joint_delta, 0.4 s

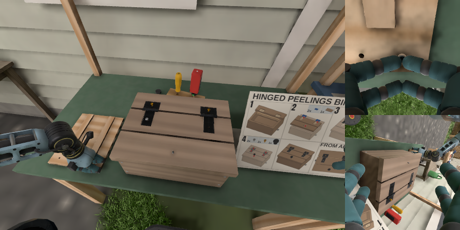R joints 115 111 -95 122 148 -96 -78, 273 -290 320, -8 82 -57, -20 54 82, 99, tips 19 -58 131, 19 58 131, -19 58 131, -19 -58 131. L joints 79 91 -110 127 -110 65 -50, 316 352 -1, 0 -1 -100, 0 -100 1, 0, tips 19 8 110, 19 -9 110, -19 -6 109, -19 6 109. Torso joints 676. Base. Head 8 49. Camera 128 10 581, 65 9 -76, 14 -99 0

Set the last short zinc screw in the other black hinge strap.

R500500500500500500500501t500500500i500499500m500500500r500499500 L526517533524535551491499t500498499i500505498m500501499r500499499 B500500500
